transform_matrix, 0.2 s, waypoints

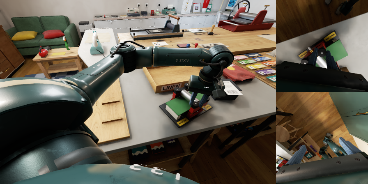R 318 -362 1094, -1 0 -100, -85 -53 1, 110. L 512 90 950, 0 0 -100, -40 92 0, 27. Base. Head 41 42. Camera 92 55 1320, 56 49 -67, 66 -75 0
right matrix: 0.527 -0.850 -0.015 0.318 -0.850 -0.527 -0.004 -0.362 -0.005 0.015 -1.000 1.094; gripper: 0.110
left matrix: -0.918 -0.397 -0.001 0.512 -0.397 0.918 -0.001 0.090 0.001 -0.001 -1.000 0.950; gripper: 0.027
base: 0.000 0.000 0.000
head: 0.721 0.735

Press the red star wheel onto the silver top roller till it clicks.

right matrix: 0.527 -0.850 -0.015 0.319 -0.850 -0.527 -0.004 -0.362 -0.004 0.015 -1.000 1.093
left matrix: -0.661 -0.751 0.000 0.512 -0.751 0.661 -0.001 0.090 0.001 -0.001 -1.000 0.950; gripper: 0.042
